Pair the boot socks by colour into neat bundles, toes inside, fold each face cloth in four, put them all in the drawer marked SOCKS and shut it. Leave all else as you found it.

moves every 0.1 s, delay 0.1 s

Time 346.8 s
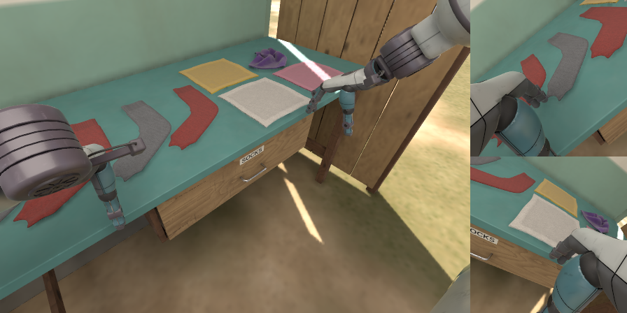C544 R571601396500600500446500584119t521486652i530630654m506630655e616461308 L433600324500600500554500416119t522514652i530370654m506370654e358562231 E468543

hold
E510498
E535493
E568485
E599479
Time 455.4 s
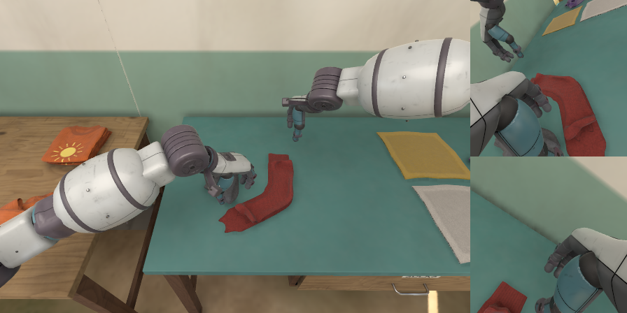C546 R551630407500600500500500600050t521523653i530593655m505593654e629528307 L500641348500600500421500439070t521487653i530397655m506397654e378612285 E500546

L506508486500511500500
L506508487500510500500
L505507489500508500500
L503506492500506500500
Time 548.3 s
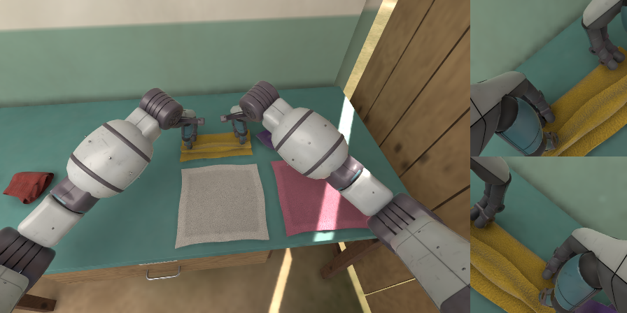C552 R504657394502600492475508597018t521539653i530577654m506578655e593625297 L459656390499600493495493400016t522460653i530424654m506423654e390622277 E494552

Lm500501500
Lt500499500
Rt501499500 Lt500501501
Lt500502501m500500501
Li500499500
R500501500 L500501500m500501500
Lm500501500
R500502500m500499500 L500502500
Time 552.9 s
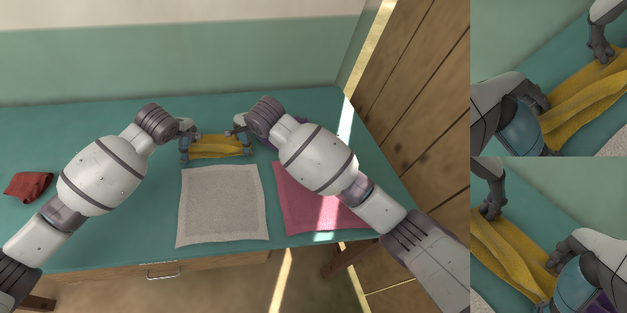C552 R506658387500600499475501597066t522516654i530602655m506603655e599628290 L458657381500600498494498400081t521492653i530391655m506392655e385624268 E494552

L500501500m500499500
hold
R500501500
R500500500499501500500 L500500500
R500498500498502499500 L500497500
R500496500496502499500 L500494501i499500500
R501495501495502499500 L500491501
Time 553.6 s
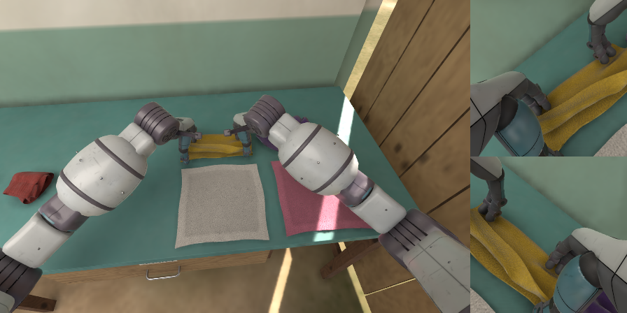C552 R506658387501600498477502597066t522516654i530601655m505602655e598628290 L458657381500600498494498400081t521492653i530391655m506391655e385624268 E494552

R501495501495502499500 L500490500
R501496500495502499500m500499500 L500489500
R501498497496502499500 L499489500
R501499494497502499500 L498488500
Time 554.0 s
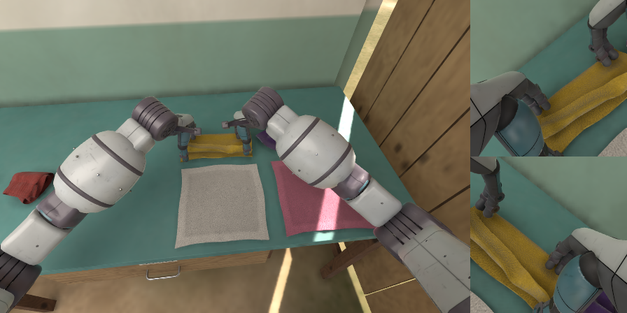C552 R506656386502599490480511597065t522516654i530601655m505601655e596627293 L458652381500600497494497400081t521492653i529391655m506391655e385623270 E494552

R501501488t500498500i500501500m500501500 L494487499
R502501483t500494500i500505500m500505500 L491486499
R503502480t500491500i500508500m500508500 L488487499
R503502480i500506500 L488488499
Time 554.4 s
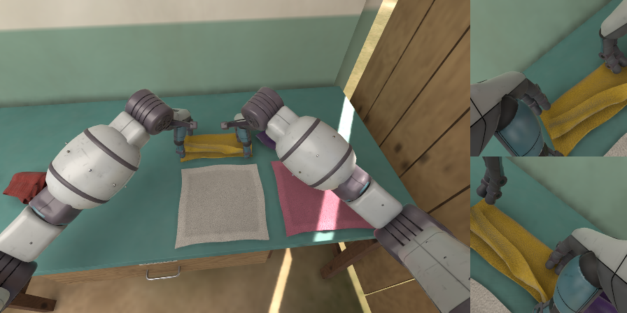C552 R507656380503599488481512597071t522513654i530604655m505604655e598628290 L455647381500600497494497400081t521492653i529391655m506391655e382621270 E494552

R502501485 L487489499
R500501491 L486491499
R497501495 L485492499
R494501496 L485493499
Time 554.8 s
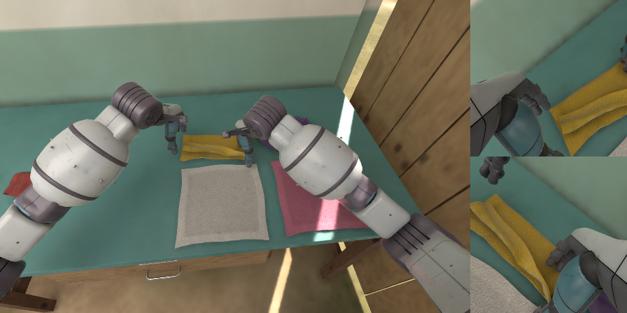C552 R507656375502599488481512597081t522507654i530608655m505609655e599629287 L449642381500600497494497400081t521492653i529391655m506391655e378618269 E494552

R491500497 L485493498
R489500497m501500500 L484494498e487492494
R488500497 L484495498
R487501497 L483495499
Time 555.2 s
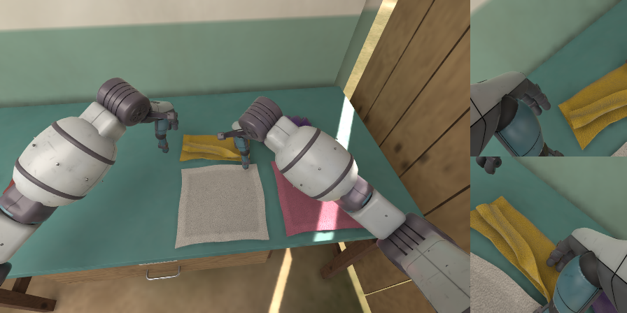C552 R504656374503599488481512597082t522507654i530608655m506609655e596630288 L443639380500600497494497400081t521492653i529391655m506391655e373615267 E494552

R487501498 L484497499
R487500498 L484498499
R489500499 L485499498500502500500
R489501499e494499504 L486499498501504500500
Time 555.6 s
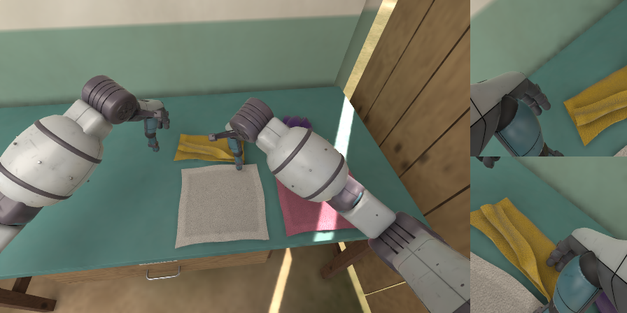C552 R498656373503599488481512597082t522507654i530608655m506609655e592631289 L436638379500600497494497400081t521492653i529391655m506391655e369613264 E494552

R489501499m499500500 L487500499501505500500
R490500499 L487501499500505500500
R490500499 L487500499500506499500
R490500499 L487499499501506499500
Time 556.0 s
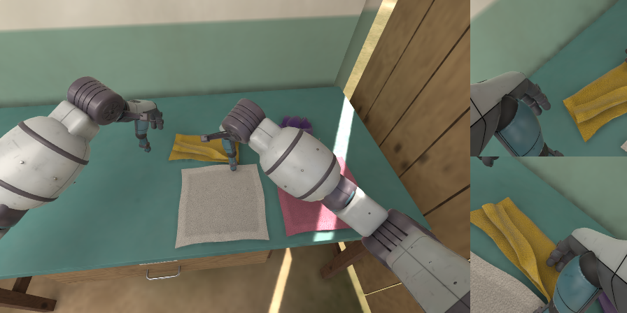C552 R494657372503599488481512597082t522507654i530608655m505609655e589631291 L430638379500600498487498401081t521492653i529391655m506391655e365611260 E494552

R490501499 L488500499501505500500
R490500499 L489501499501505500500
R490500499i499501499m501500499 L488500499500506500500
R490501499 L489500499500506500500
